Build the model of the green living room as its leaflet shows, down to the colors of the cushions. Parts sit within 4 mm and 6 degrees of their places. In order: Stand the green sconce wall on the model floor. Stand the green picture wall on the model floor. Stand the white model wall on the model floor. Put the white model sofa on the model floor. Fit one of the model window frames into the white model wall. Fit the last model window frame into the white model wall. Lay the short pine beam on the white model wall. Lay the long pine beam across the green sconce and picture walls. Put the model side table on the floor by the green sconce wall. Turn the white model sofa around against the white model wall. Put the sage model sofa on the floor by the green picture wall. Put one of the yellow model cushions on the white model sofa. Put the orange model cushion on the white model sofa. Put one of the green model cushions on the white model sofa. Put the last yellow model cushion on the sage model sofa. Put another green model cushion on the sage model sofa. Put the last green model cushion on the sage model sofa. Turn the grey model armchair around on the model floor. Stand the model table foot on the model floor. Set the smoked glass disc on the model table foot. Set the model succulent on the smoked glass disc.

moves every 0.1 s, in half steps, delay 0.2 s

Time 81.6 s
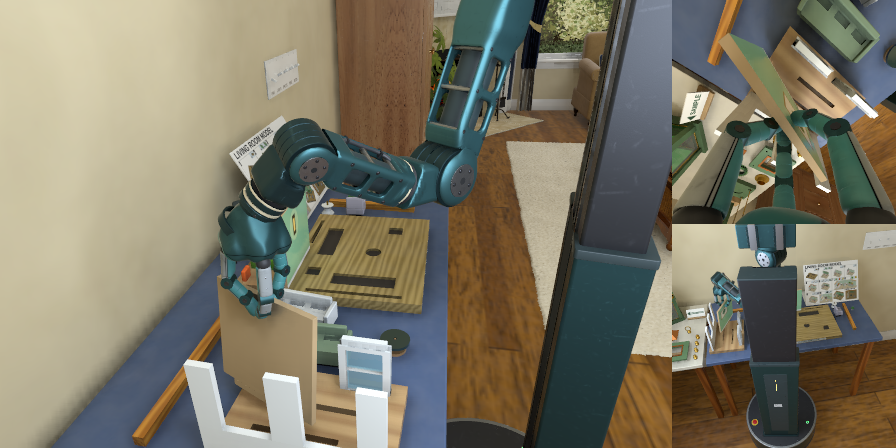C526 R462600394493600494597505476003t500494651i515509653m494503651e536566426

R453484608499542504500
R462486607501540506500
R471488605500536503500
R480490606502532501500
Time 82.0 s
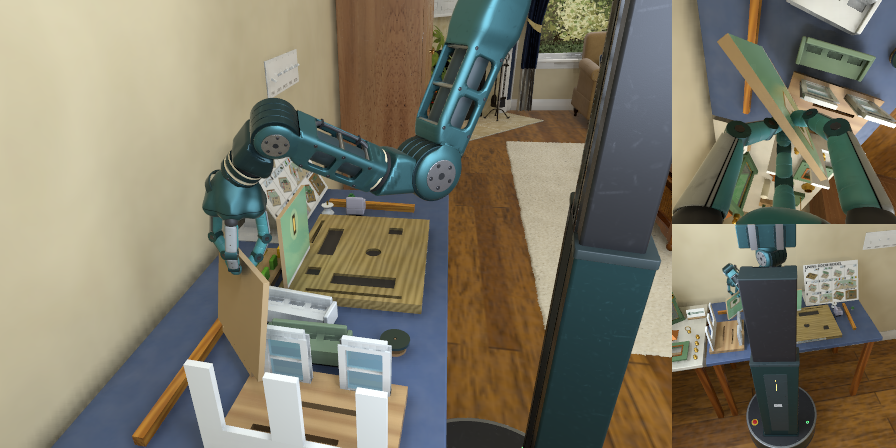C526 R453597415488599494585507448003t500494651i515509653m494503651e532566430

R487494617502532501500
R494494625503532500500
R503494629503532500500
R508496629504530498500
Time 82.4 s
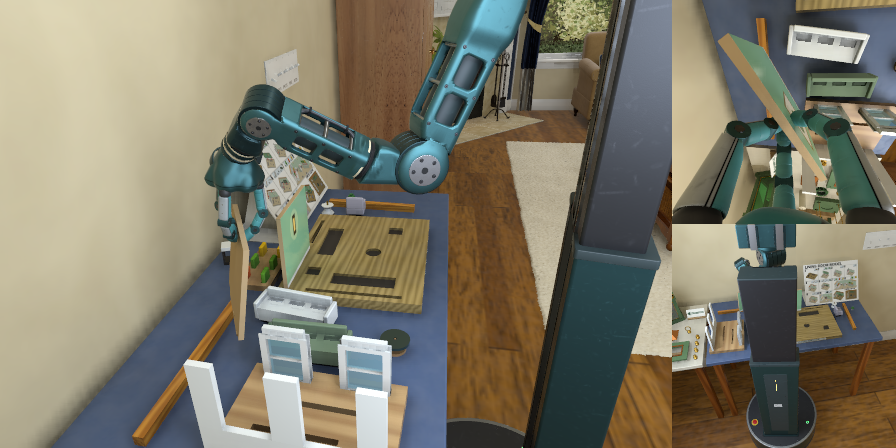C526 R448595444487599498567508426003t500494651i515509653m494503651e528565438

R512498624504526498500
R516498619504524498500
R520498620503524500500
R524498625504524501500
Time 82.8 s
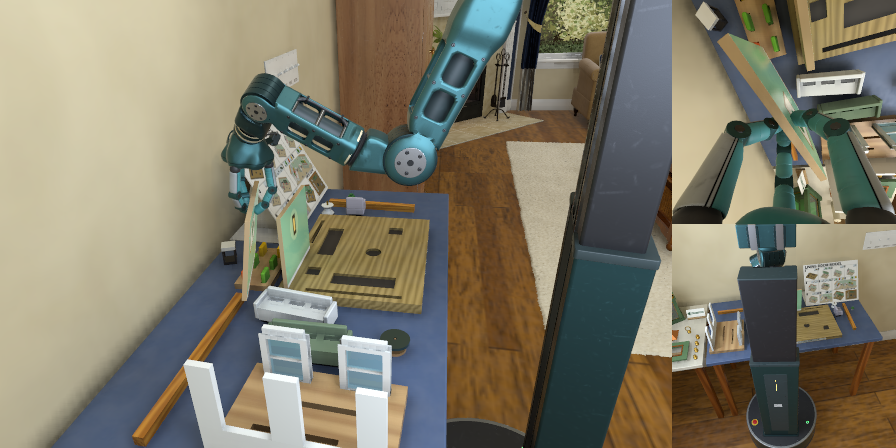C526 R450595469488599502552508415003t500494651i515509653m494503651e527565445

R527500628506524499500
R527500631504524498500
R530500630503522500500
R533502630504522501500
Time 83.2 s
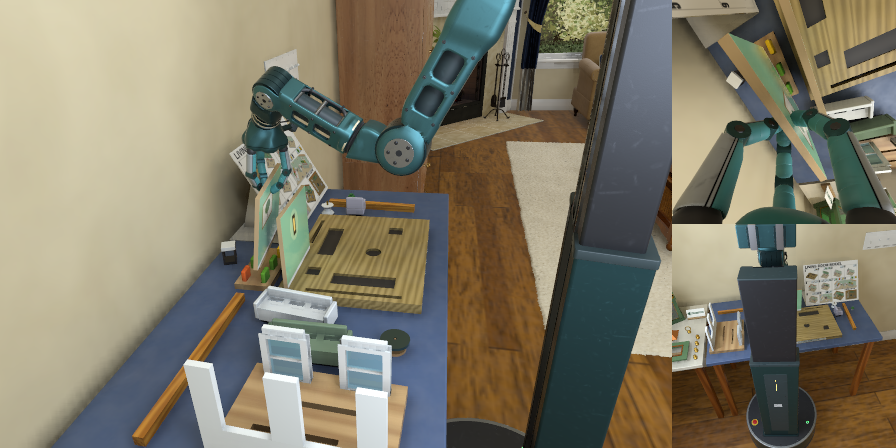C526 R456595497489599506536510407003t500494651i515509653m494503651e526563454

R535506627503520500500
R537508621501516498500
R542512612501510496500
R548518601501504493500
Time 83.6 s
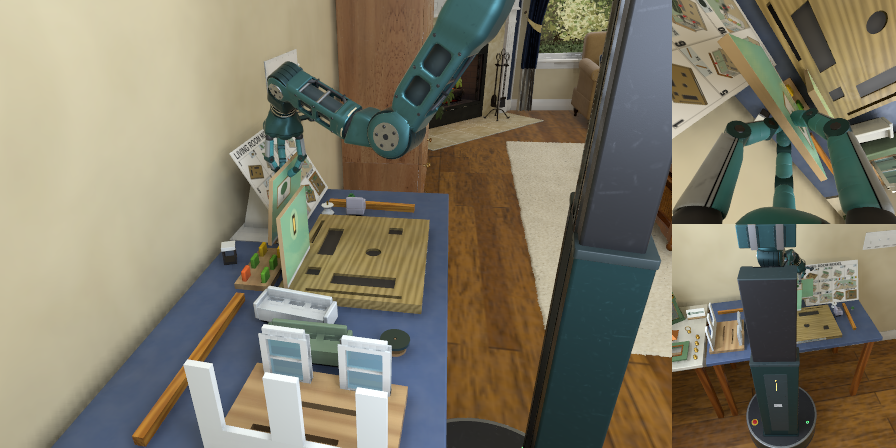C526 R463596526491599508520510403003t500494651i515509653m494503651e524560466

R545524579495496491500
R541528555490490487500
R528524529490484487500
R515520510491484488500
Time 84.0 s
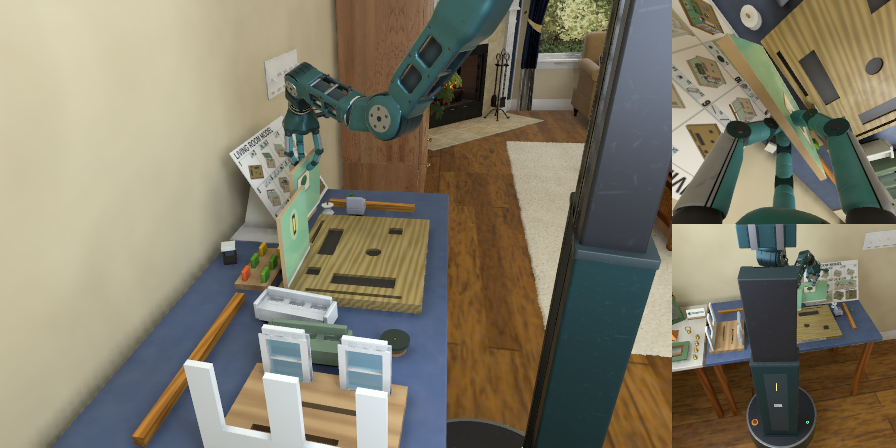C526 R473601546497600505520505402003t500494651i515509653m494503651e524555478

R506510499495490493500
R502502497498496499500
hold
hold
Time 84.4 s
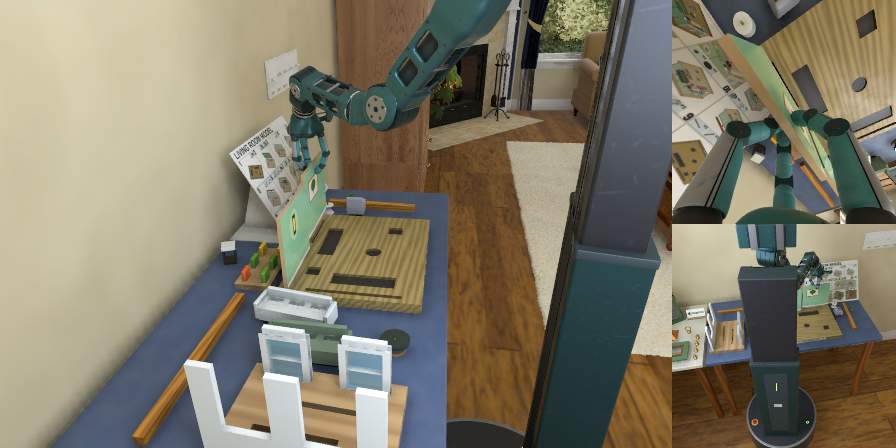C526 R477605548504600499529498404003t500494651i515509653m494503651e524551483

R499502494
R499506489498500499500
R500506490
R501504496
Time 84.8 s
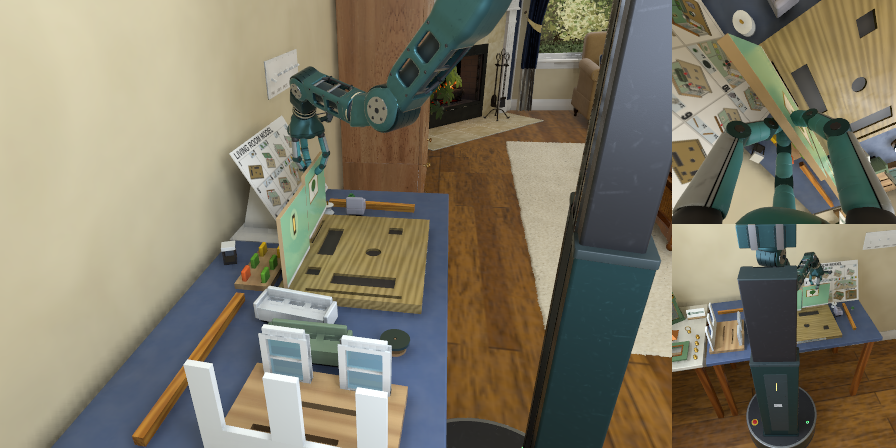C526 R477606547504600499529497404003t500494651i515509653m494503651e524552482

R500506500
R500510500
R500512500
R501514498
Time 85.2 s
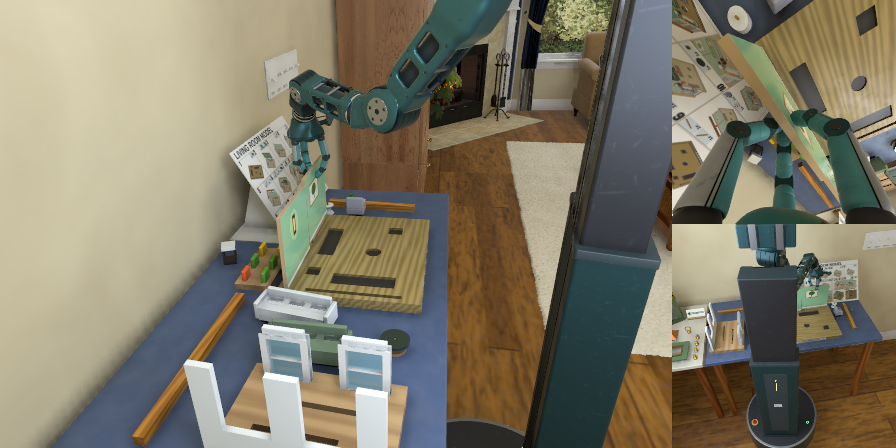C526 R477607546505600498529497404003t500494651i515509653m494503651e524552482

R500512500
R500506500
hold
hold
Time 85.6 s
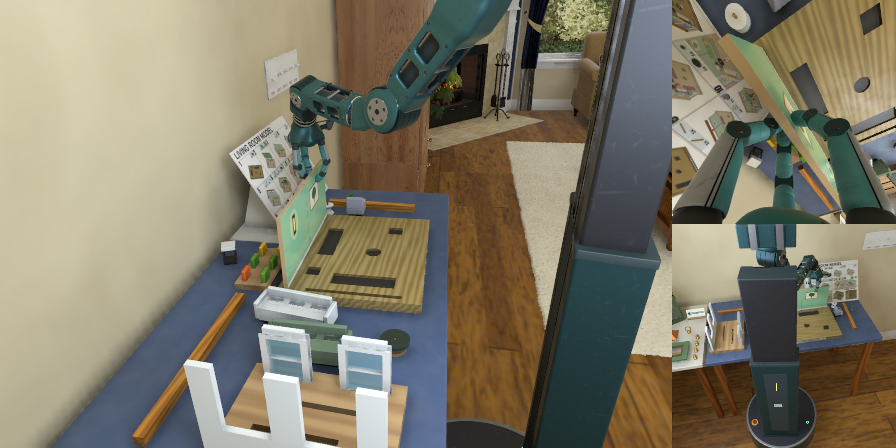C526 R477610546505600498529497404003t500494651i515509653m494503651e524552482

R500498500
hold
R500500500t500518488m523487481
Rt500510493i478488486m514492489
Rt500493499i495497495m497502498
Rt500484501i506504499m484509502
Rt500484502i508505500m482511503
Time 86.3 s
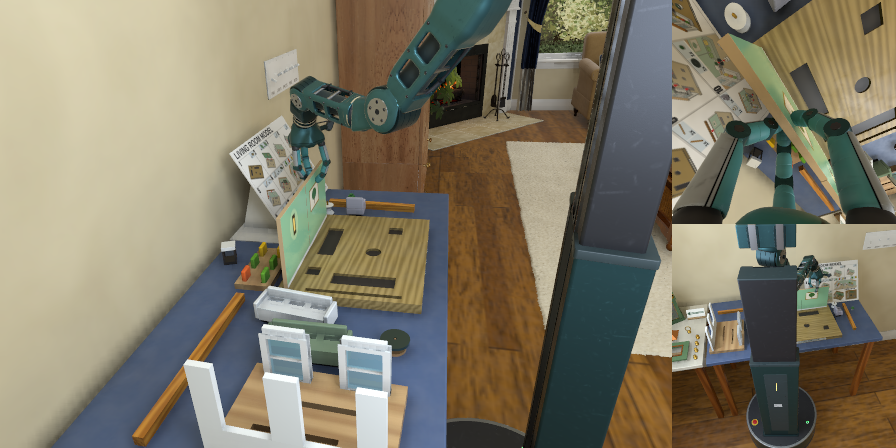C526 R477611546505600498529497404004t500493651i515509653m494503650e524552482

Rt500482502i509505500m482511503
Rt500492501i505503500m492504501
Rt500497500i501501500m499501500
Rt500501500
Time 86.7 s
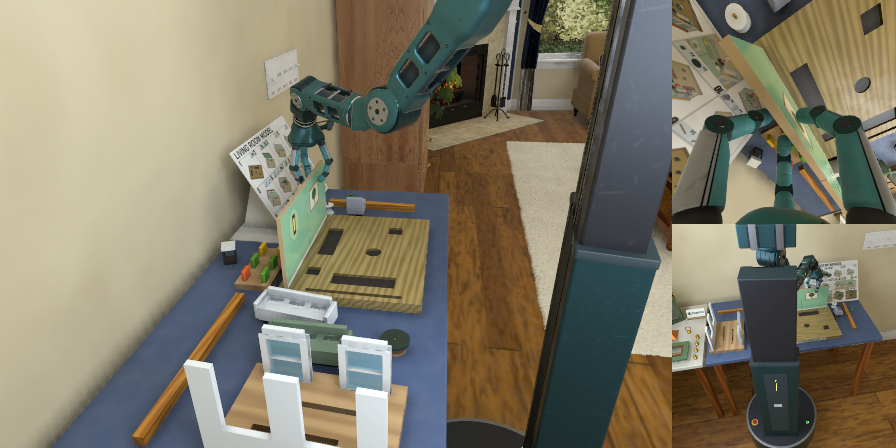C526 R477610546505600499529497404037t500473652i523513652m476514653e524552482

hold
hold
hold
R500496500
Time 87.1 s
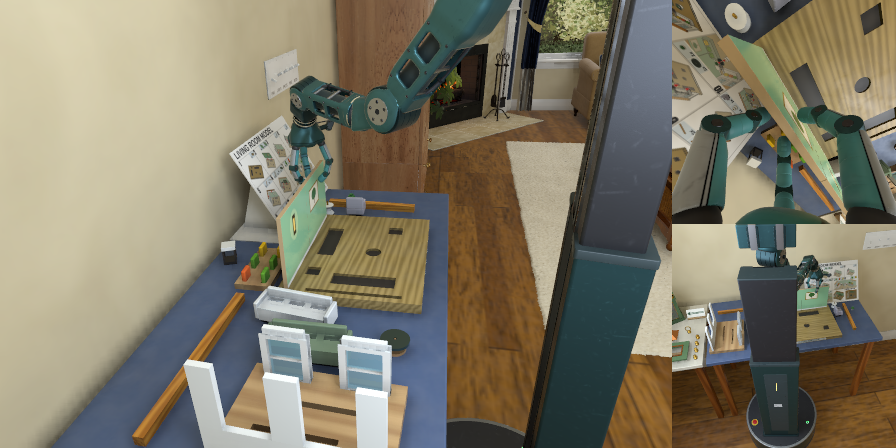C526 R477611546505600498529497404038t500473652i523514652m476514652e524552482

R500480500
R500462500
R500452500
R498452496
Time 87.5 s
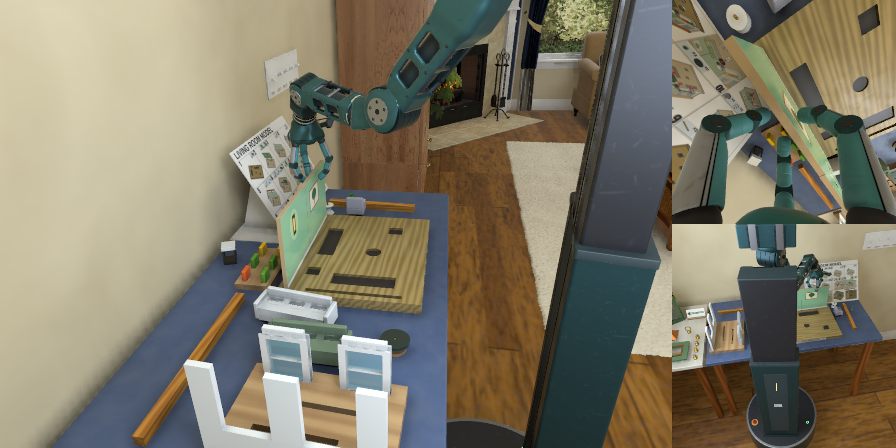C526 R477608546505600499529497404038t500473652i523513652m476514652e524552482

R492466481500500497500
R488480460499498492500
R480488431499496489500
R473490408499496489500
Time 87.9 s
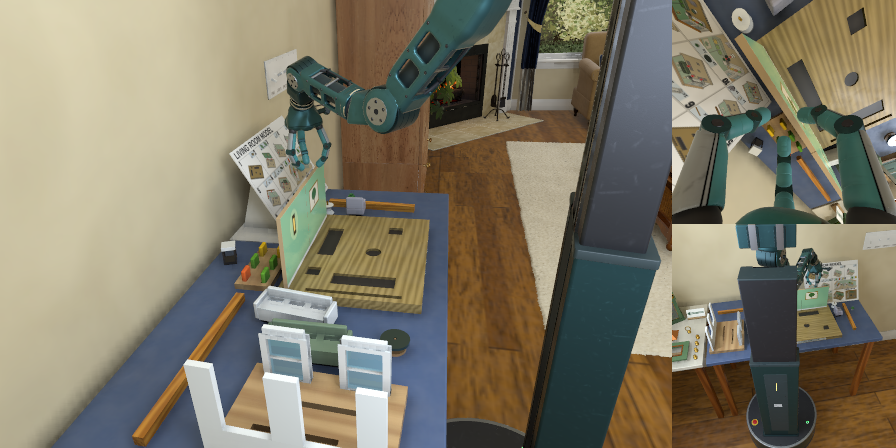C526 R476599542507600499530497405037t500473652i523513652m476514652e523552480

R474494391499494489500
R476496382497494490500
R477496380496494492500
R480498383498494493500
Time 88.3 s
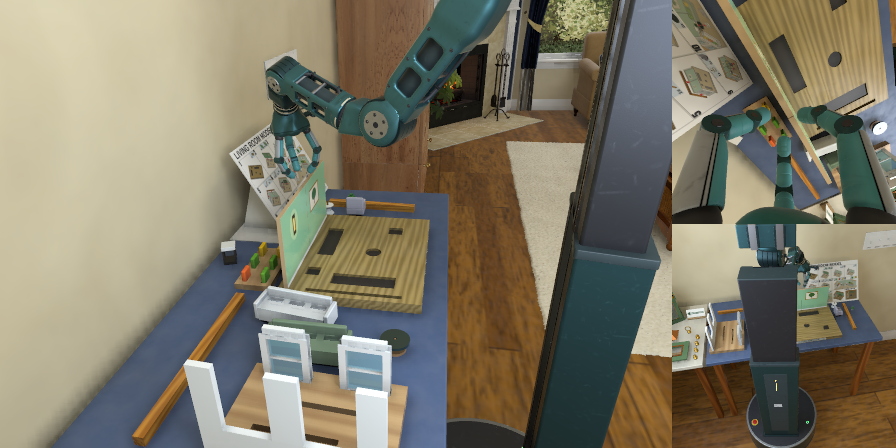C526 R471597522514599499533494406037t500473652i523513652m477514652e521556472

R483498382498494493500
R485500384498492493500
R486500385498492496500
R489500385497492498500
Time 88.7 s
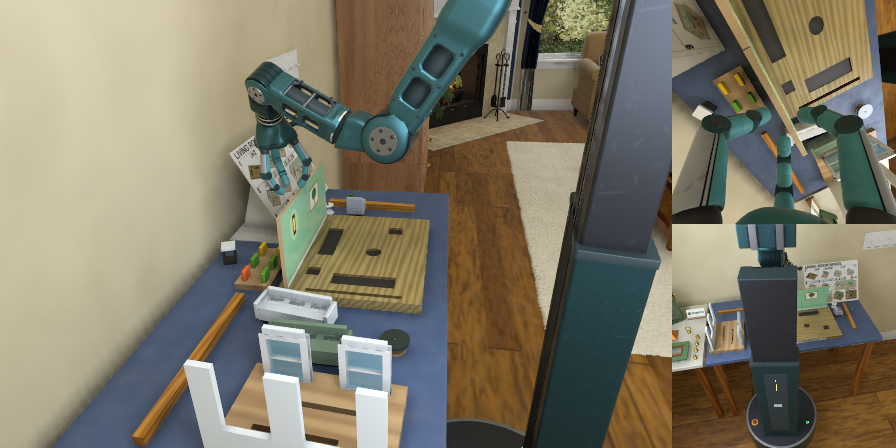C526 R467596496519598499537492408037t500473652i523513652m477514652e521560459

R492500384497492498500
R493500383498492499500
R495500377497490500500
R499502372497490500500
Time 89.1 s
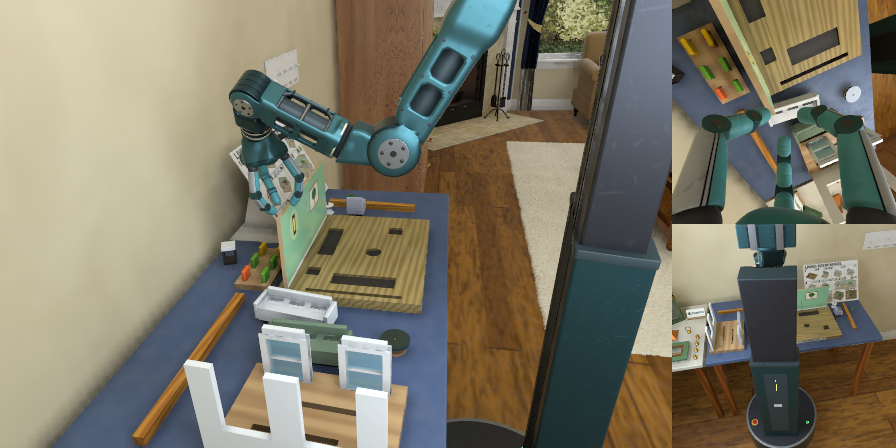C526 R465596470521598499543490410037t500473652i523513652m477514652e521562448

R501504369497490500500
R503504367498490503500
R504504368496488505500
R508504369496488505500
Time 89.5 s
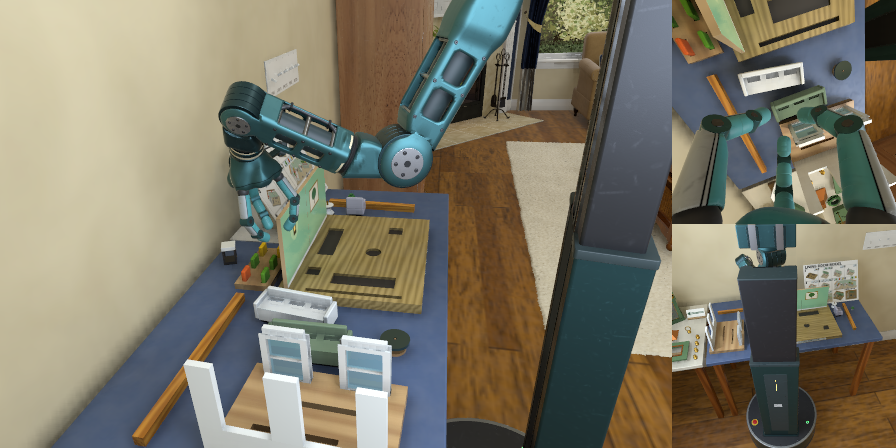C526 R465597438519598500551490414037t500473652i523513652m477514652e523562434

R511502369495488506500
R514502369495490506500
R516500370497490508500
R518500370497488508500
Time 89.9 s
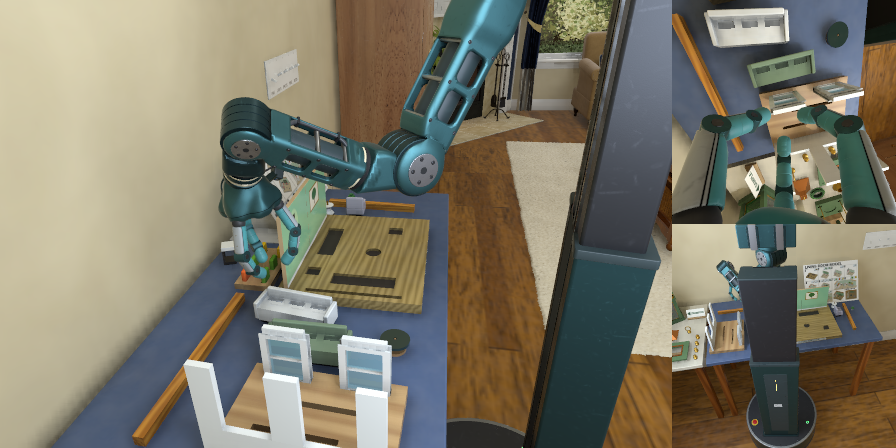C526 R467598409515599500559491420037t500473652i523513652m477514652e524561423

R521500369495490509500
R524500372497490510500
R524502382497490510500
R525504397497492510500
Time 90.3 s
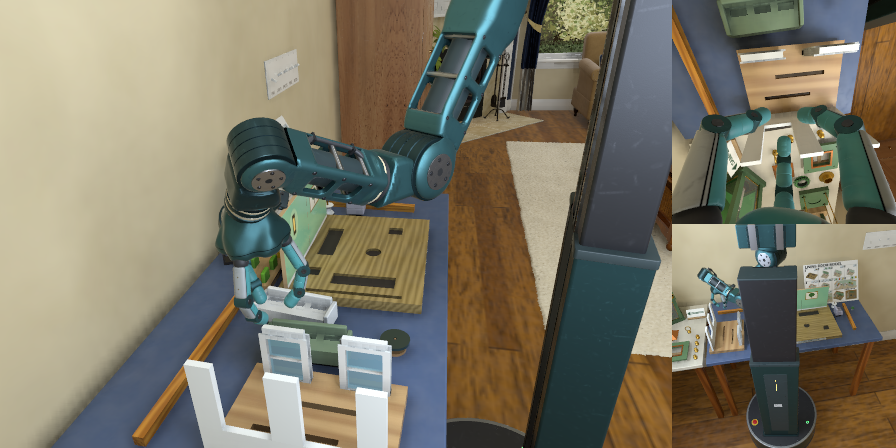C526 R471598383509600500565494424037t500473652i523513652m477514652e525558413

R519510424498492509500
R513514451501494508500
R506508479
R501502496499498502500
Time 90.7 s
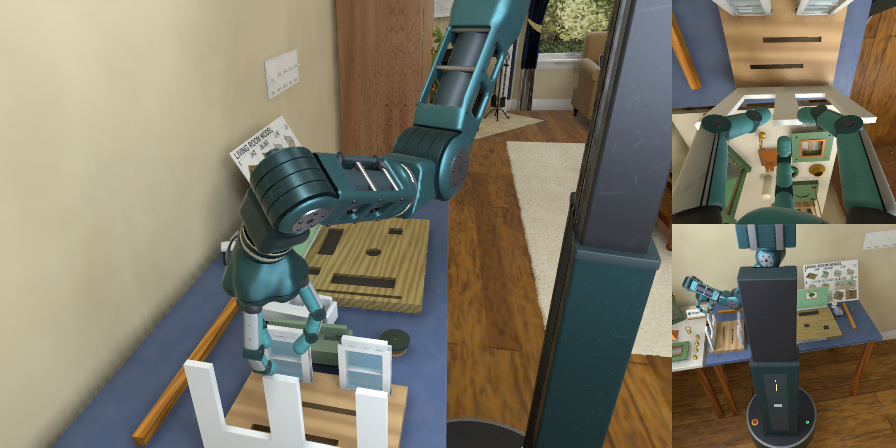C526 R476600362501600500570500429037t500473652i523513652m477514652e528553400

hold
hold
R502512501
R502526501
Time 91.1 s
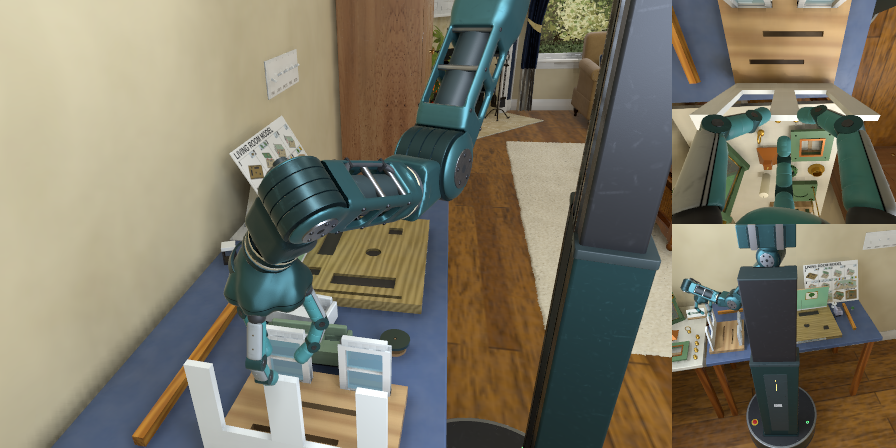C526 R476600361500600500571500429037t500473652i523513652m477514652e528553400

R502534501
R502534501
R500530500
R500526500
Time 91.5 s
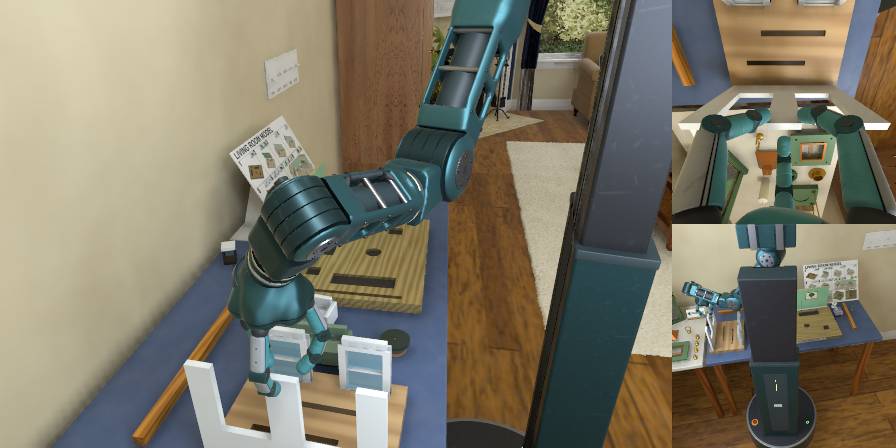C526 R476606361500600500571500429037t500473652i523513652m477514652e529554401

R500518500
R500510500
hold
hold
